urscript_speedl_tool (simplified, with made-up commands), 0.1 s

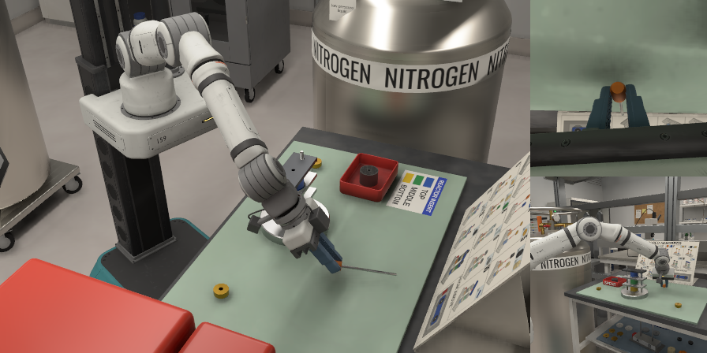R 89 853 931, 57 81 -14, 21 1 98, 16. Base. Camera 900, -3 57 82, 100 5 0

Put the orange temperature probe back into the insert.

speedl(in_tool([-0.083, -0.011, -0.128, 0.16, 0.16, -0.55]), a=5)
rq_move(235)
set_base([0.000, 0.000, 0.00])
